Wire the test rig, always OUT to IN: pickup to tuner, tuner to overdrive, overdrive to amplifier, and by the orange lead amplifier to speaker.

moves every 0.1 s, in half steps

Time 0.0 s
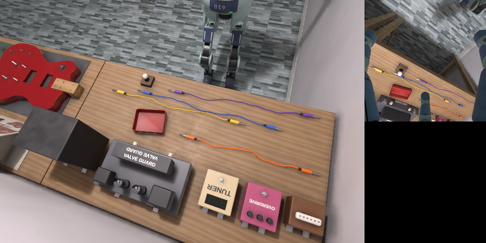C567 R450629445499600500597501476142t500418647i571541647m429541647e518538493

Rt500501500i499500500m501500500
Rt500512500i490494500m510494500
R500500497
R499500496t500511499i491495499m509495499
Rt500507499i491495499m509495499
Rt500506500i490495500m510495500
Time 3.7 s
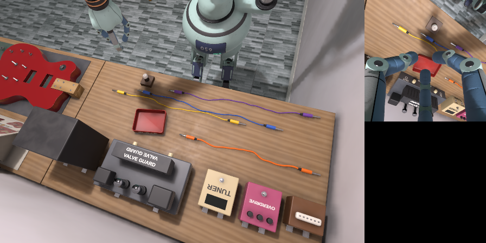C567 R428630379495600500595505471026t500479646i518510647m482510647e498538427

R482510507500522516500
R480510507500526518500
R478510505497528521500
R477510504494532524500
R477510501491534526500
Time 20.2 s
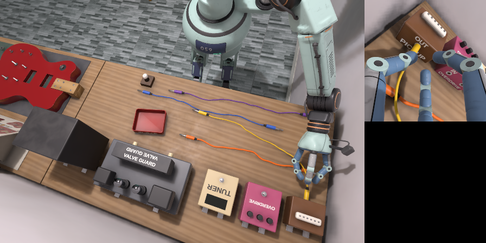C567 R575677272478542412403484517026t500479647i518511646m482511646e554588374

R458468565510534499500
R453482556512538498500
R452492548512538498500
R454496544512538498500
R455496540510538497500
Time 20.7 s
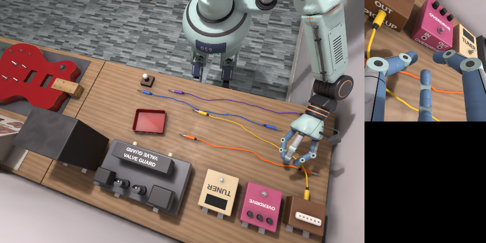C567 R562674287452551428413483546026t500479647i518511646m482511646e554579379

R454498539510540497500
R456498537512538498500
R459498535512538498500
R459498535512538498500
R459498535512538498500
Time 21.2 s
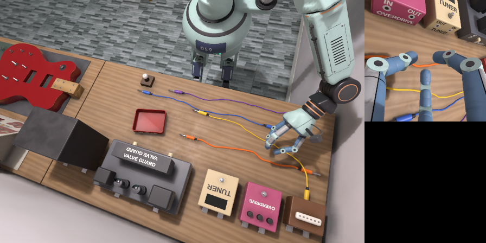C567 R550673297433558454433479571026t500479647i518511646m482511646e553579379

R459498535512538498500
R457498533510538497500
R457498533510536497500
R456498535512536498500
R454498536510536499500
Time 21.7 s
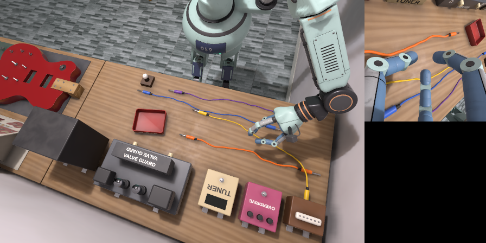C567 R538673308424563485460473588026t500479647i518511646m482511646e550580376

R453502537510536499500
R450504540510538497500
R447506542510538497500
R444510545512536498500
R438520550512536498500
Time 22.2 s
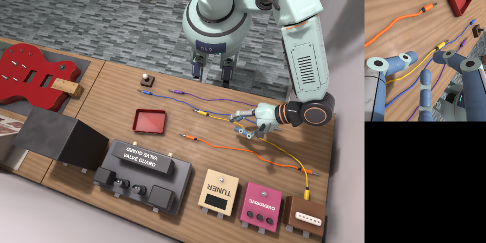C567 R524675321425564517491465593026t500479647i518511646m482511646e542580373

R436528551509532498500
R445530546506520498500
R459526535503508500500
R478516521
hold
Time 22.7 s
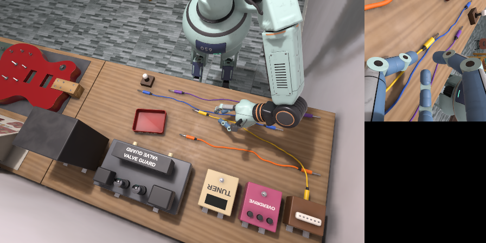C567 R513681331429564528502462592026t500479647i518511646m482511646e535580371

hold
hold
R487508506
R473516515500502500500
R464522520
R458526522500502500500
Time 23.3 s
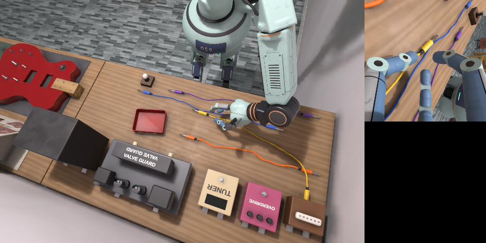C567 R508684333429564529503462592026t500479647i518511646m482511646e533579371

R458530522500504500500
R461532522
R470530517
R476528512
R485522507
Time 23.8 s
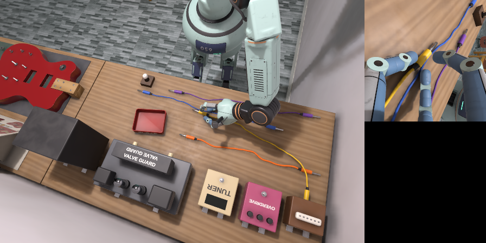C567 R499692338429564530505462592026t500479647i518511646m482511646e529581369

R491516505
R496510501m498499501
Rt500505500i495497500m502497501
R497508503t500502501i499499500m499498501
Rt500502499i495497498m502496499
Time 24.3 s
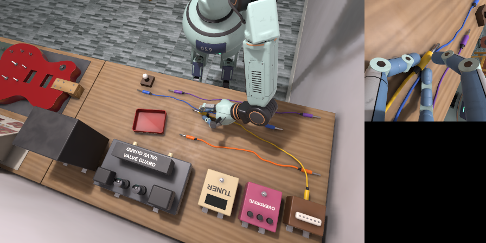C567 R498693339429564530505462592019t500484646i516509646m487511645e528582368

Rt500501499i495497498m502496499
hold
hold
hold
Rt500500501
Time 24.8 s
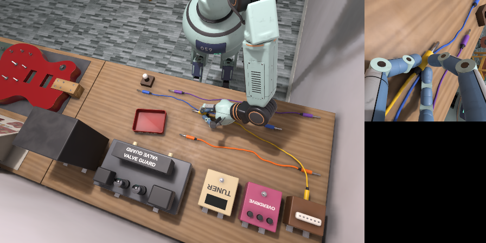C567 R498694339429564530505462592013t500485644i511507645m489510644e528582368

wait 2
Rm500497500
Rt500501500i498499499m502496499
R498500501t500502500i497498499m503495499
R497496500t500503499
R500480497m503495498
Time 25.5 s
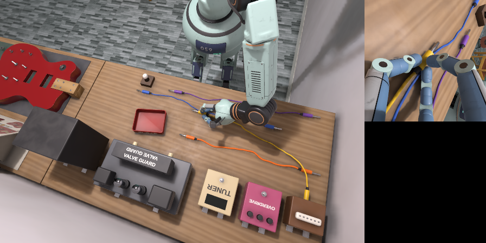C567 R497693339429564530505462592010t500485645i509505644m489509645e528582368

R502462493500498500500t500502499i500500501m501497499
R506452492500484500500t500501500i502501501m500498500
R508448491500470500500
R508452491500464500500
R508458488500462500500t500502499m502498499
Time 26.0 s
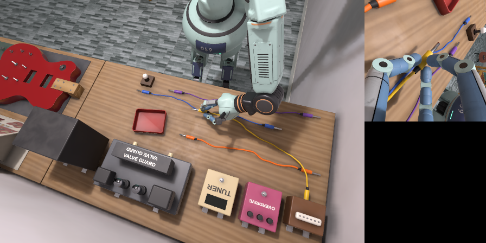C567 R499681336425564517487462592011t500485646i510506644m488508646e529571375

R507464486501462502500
R507470484500462503500
R509476482500462503500
R510480481498462504500
R512484480498462504500
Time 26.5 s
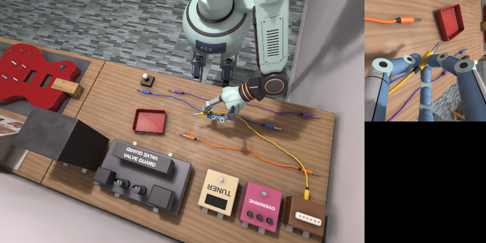C567 R501674331423563489457461581011t500485646i510506645m488508646e530563383

R512490477498460504500
R511494475500460503500
R512498474500462500500
R511500475500462500500t500502500
R511502475500462500500
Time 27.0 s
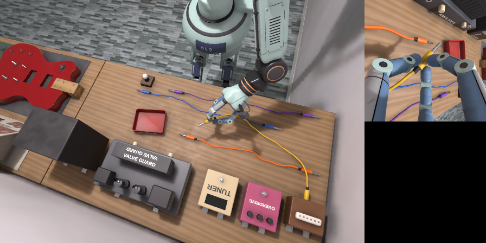C567 R504672323431561462431460561011t500485646i510506645m488508645e529559387

R509504474502462499500
R509506474500460497500i499500500m503498499
R509508474500460497500
R509510474503462497500
R508514472503462497500t500503499i499499500
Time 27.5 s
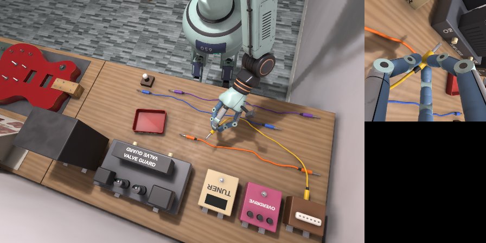C567 R507674315450563441414461532010t500485646i510506645m489508646e525557389

R508516469503460497500
R508522469502460499500
R509528467500462500500t500504498i498499499m504497498
R505536459500470500500m505496498
R500540450500480500500t500505498i497498499m505495497
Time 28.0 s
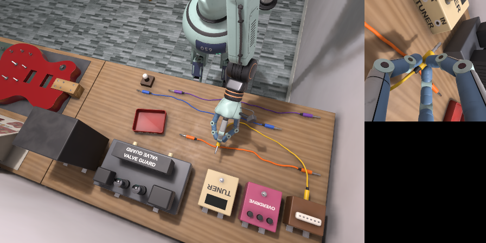C567 R510681305473564428408461500008t500486646i508505644m490509645e520561383

R497534453499490498500t500505498i497498499m505495497
R493526464
R496514480i499500500m504495498
Rt500502499i503502501m501496499
R500500500
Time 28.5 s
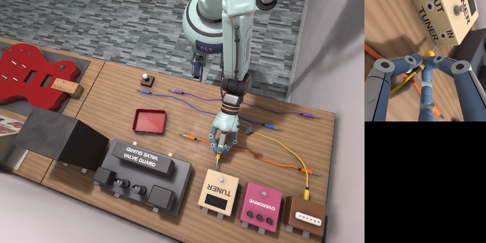C567 R510687297476564427408462496006t500487646i506503643m490509646e518567377

hold
R499500498t500503499
R499500490504498499500
R499498483509496498500
R498498486
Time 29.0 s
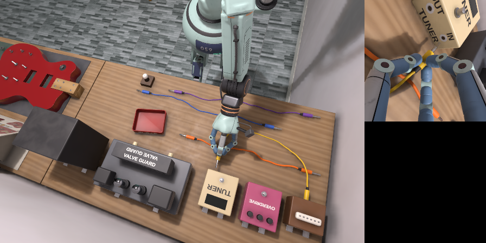C567 R509687296477566428408462495009t500486646i509505644m490508646e517567377

hold
hold
R500498500
hold
hold
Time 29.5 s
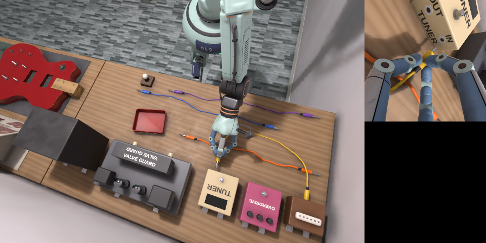C567 R509687295478567429407463493009t500486646i509505644m490508646e517567378

R499500493
R498498486
R497500484
R496500485
R496500485
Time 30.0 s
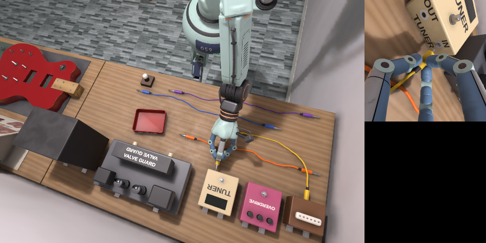C567 R508687291478567429407463493009t500486646i509505644m490508646e517568377

R495500488
R496500493
R499498496
hold
hold
R498506501490500503500t500502499m502498499
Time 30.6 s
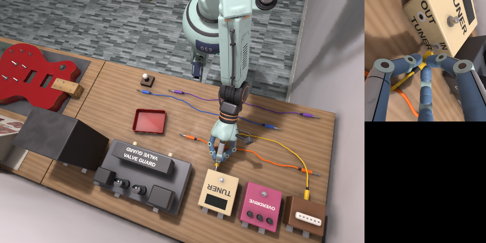C567 R508687290478567429407463493009t500486646i509505644m489508646e516568376

R500512503480502507500t500501500m501499500
R501516504475502508500t500497501i501501500m498502501
R501516504475502508500t500497501
R500518506475500508500t500496500i502501500m496501500
R500516506475500508500t500499500
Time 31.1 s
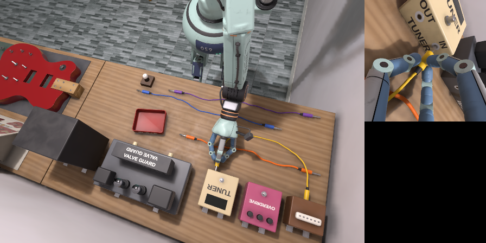C567 R508689290474551418410457502011t500484647i509506644m490510646e519576371

R500510503484500506500m498499500
hold
hold
hold
Rt500505500i503502502m503497501
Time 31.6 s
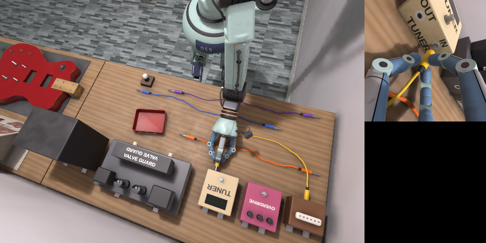C567 R508690291473542414411455506014t500484647i512507645m487509646e520580368

hold
Rt500503500m503497500
Rt500507496i492496496m508494495
Rt500521487i474485482m525485481
Rt500529480i466480471m533480470
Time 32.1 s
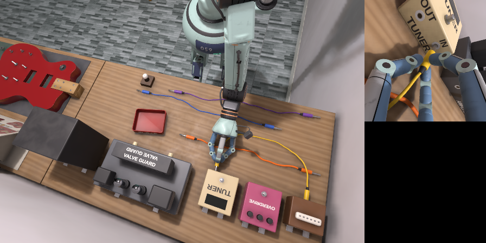C567 R508690291473542414411454506010t500488646i513507645m490507646e520580368

R500498497t500527482i467481472
R498496491t500529479i464479466m535479466
R496496485t500532476i461477461m537477461
R493498480t500534472i459476455m540476455
R491502474i459477456m540477456
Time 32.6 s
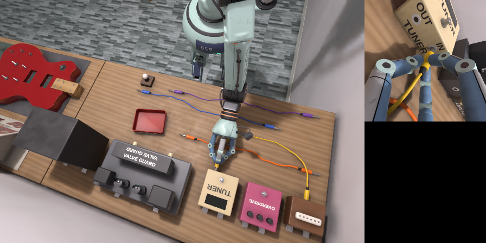C567 R508689289473542414411454506008t500489645i512507645m490506645e519579369

R489502468
R486502462t500535472i461477458m540476455
R485502460
R486502462
R489502475i462478461m542478455
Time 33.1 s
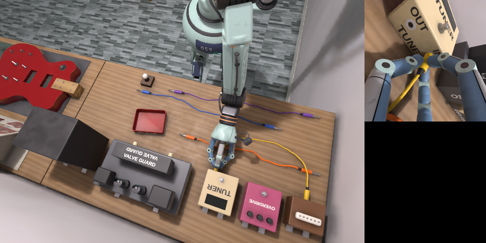C567 R506689285473542413411454506008t500488645i510506643m488504645e518580368

hold
R492502481
hold
R494502487
R496502498
R498502504
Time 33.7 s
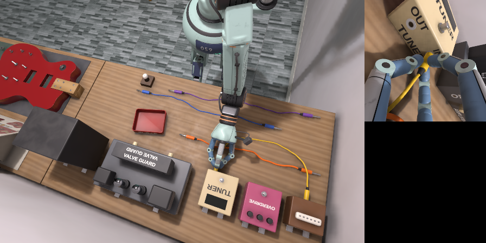C567 R507689285473541413411454506008t500488645i510506644m489505645e519580368

hold
Rt500520488i477486483m525486481
Rt500499500i499500500m500499500
Rt500498500i502501500m498501500
Rt500496500i503502500m497501500
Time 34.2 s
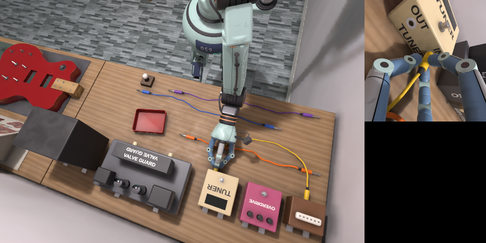C567 R506689285472542413411454506012t500485646i512507644m487506646e519580368

Rt500495500i506504501m494504500
Rt500494500i508505502m494505500
Ri506504502m496504501
Ri502501501
Ri500500501
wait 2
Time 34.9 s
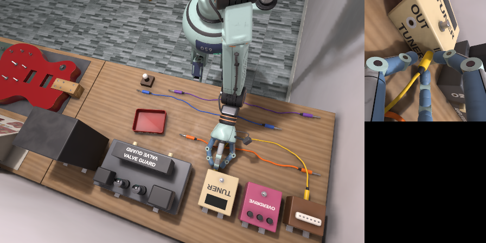C567 R506689285473542414411454506027t500479646i519511646m481510647e518580368

R505482512t500501500i498498499m504498499
R509462526500498500500t500500501i500499500m501500500
R515454537501486502500
R518456540504474502500
R518462537507466502500m499501500
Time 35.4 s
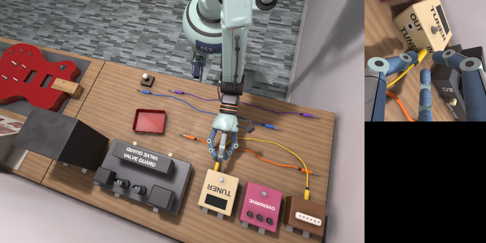C567 R510680292481543412411454497025t500479647i518510646m483510647e517570375

R518470534507464502500
R520478530505462503500
R522484529505462503500
R520488527507464502500
R522492526507464502500
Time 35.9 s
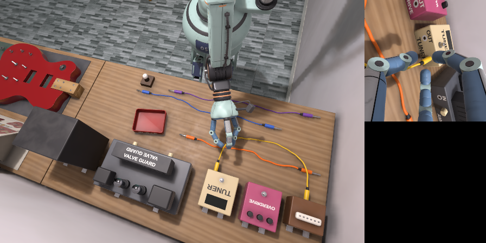C567 R516674301510548413419453465026t500479647i518510646m482511647e510561383

R522494523505462503500
R521494522505462503500
R521496522507464502500
R522498523507464502500
R524498522507464505500
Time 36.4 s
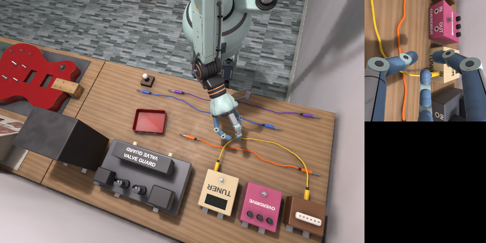C567 R523673308537554424437454437026t500479647i518510646m482511647e504558387

R522498520505462503500
R524500522505462503500
R524504522507464502500
R526504522507464502500
R526506522505462503500
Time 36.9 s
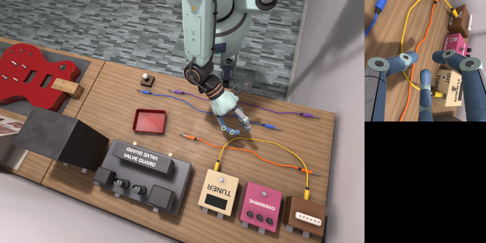C567 R530674314556558441461456419026t500479647i518510646m482511647e502558387

R528508524505462503500
R530510527507464502500
R534516528508464504500
R536520530505466503500
R536524533504474502500
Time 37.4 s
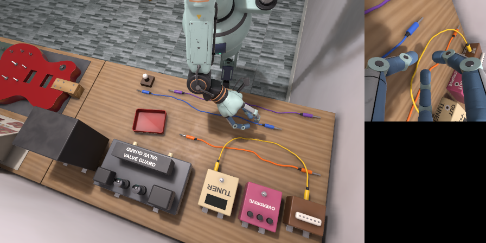C567 R540677323571563469495460408026t500479647i518510646m482511647e502561384

R533524530503484500500
R521516519501492502500
hold
hold
hold
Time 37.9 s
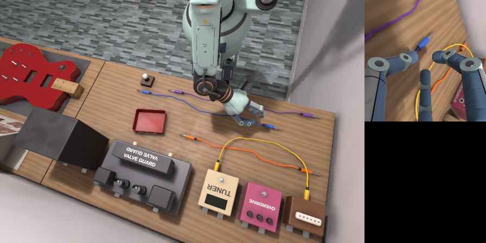C567 R544681327572564475502462408026t500479647i518510646m482511647e504563382

R513510494
R531522490
R542532485500498500500
R547538484
R541540486
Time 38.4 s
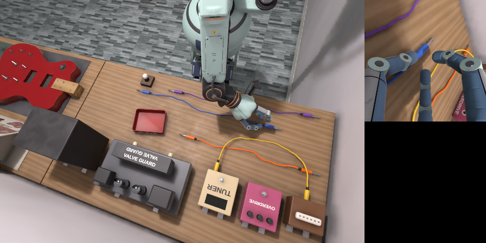C567 R553687324573564476503462408026t500479647i518510646m482511647e508568377

R531536490
R520528493
R510520497
R504512499
Rt500504501i495498500m505497500
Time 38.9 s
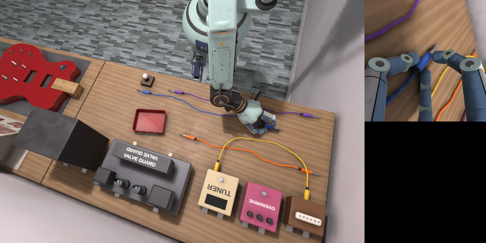C567 R558693323573564476503462408024t500481646i518510646m482511646e511573372

Rt500503501i491495500m508494500
Rt500503501i493497500m505496500
Rt500499501i495497500m500499500
Rt500501500i498499499m503497498
Rt500502499i496498498m506495497
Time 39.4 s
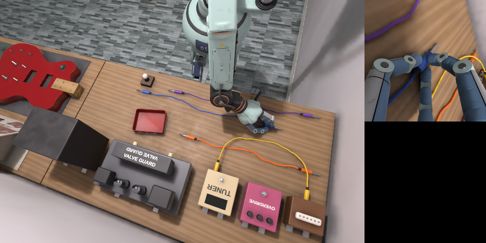C567 R558694323573564476503462408012t500486646i511506647m487509647e511573372

hold
Rt500503499i497498498
hold
hold
R500500497t500504499i498499499m507493496
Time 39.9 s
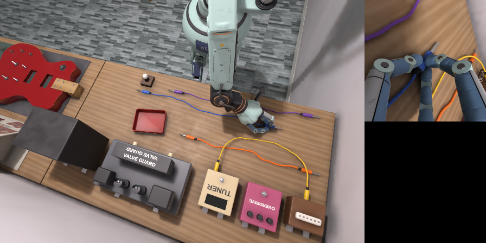C567 R558694323573564476503462408008t500487646i507504644m488509647e511573372

R500494497i497499499
R502480493500502500500t500505498
R501464489500506500500t500505498i499500500m505494497
R500458487500518500500t500504498i501500500m503494498
R501460486500532500500
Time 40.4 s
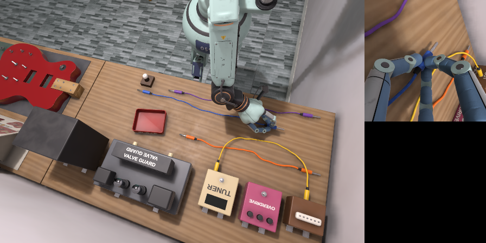C567 R558687320571564471497462408007t500486646i506504644m489509647e512568376

R503466485500538500500
R505474481500538500500t500503499i502501501m502495498
R503480479500540500500
R503484479500540500500
R505486478499538498500t500504498
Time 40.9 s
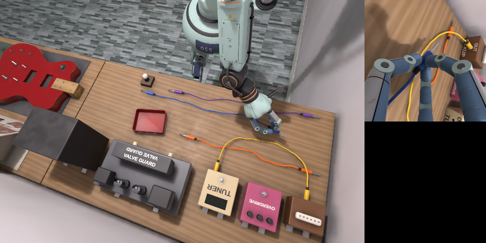C567 R558681314556564448464462415009t500486647i508504645m488508647e517561383

R505490478499538498500
R503494476500540500500
R505496478500540500500
R506498476500538500500
R505500475500540500500i499500499m504494497
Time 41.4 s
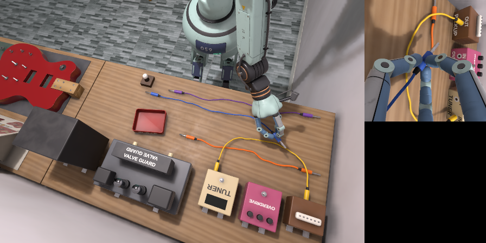C567 R559679307534564431437462433009t500486646i508504645m487508647e525560385

R505502475500540500500t500504498i498499499m505494497
R505502475500538500500t500505498
R505504475500540500500t500506497i498499499m506493496
R505504472500540500500i498499499
R505506472500540500500
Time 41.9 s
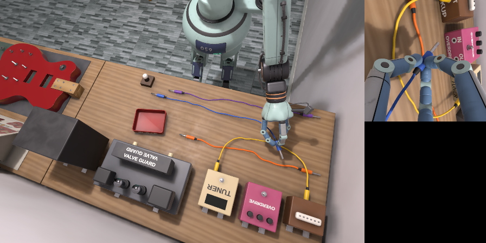C567 R559680300507564424417462460007t500486646i506504644m488508647e534563384

R503506469500540500500m506493496
R501508467500540500500
R503510463499540498500t500505498i500499500
R501516457499534498500i499499499
R497520453500526500500t500504499i501501501m504494498
